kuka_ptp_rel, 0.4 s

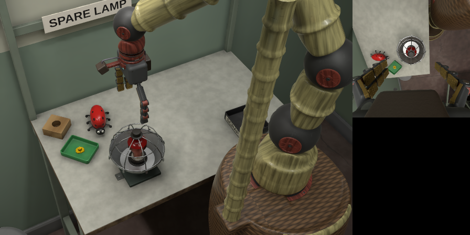R joints -44 -7 29 108 0 51 134, 347 307 304, 0 -1 -100, -100 0 0, 132. Torso joints 265. Camera -504 625 1241, 60 -32 -74, -43 -90 4

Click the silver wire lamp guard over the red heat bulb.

END
